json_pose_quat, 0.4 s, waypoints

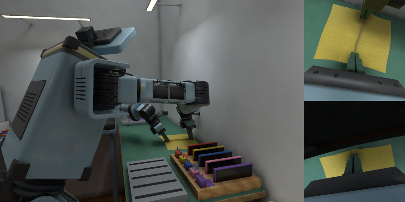R 607 -222 815, 18 -11 -98, -55 -84 -1, 2. L 488 -137 817, 45 -30 -84, -55 -83 0, 2. Base. Camera -236 -746 1176, 70 70 -13, 70 -71 -3
{"right": {"position": [0.607, -0.222, 0.815], "rotation": [0.027, 0.952, -0.286, 0.102], "gripper": 0.002}, "left": {"position": [0.488, -0.137, 0.817], "rotation": [0.081, 0.920, -0.276, 0.267], "gripper": 0.002}, "base": [0.000, 0.000, 0.000]}

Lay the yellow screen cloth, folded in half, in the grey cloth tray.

{"right": {"position": [0.607, -0.222, 0.835], "rotation": [0.026, 0.954, -0.282, 0.102]}, "left": {"position": [0.488, -0.137, 0.837], "rotation": [0.079, 0.921, -0.274, 0.265]}}
